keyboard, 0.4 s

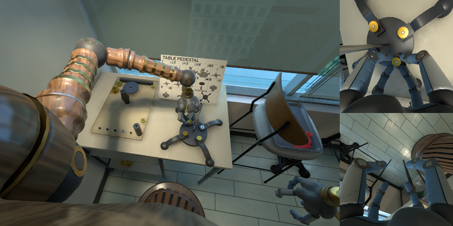R 556 767 30, 0 100 0, -95 0 31, 80, tips 0 -50 179, 50 0 179, 0 50 179, -50 0 179. L 117 764 447, 12 95 -28, -82 -6 -57, 34, tips 0 27 178, 27 0 179, 0 -27 179, -26 0 178. Base. Camera 1700, 0 84 55, 100 0 0

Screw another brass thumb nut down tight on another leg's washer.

R> x1 L> d1 f3 s2 k1 q11 j3
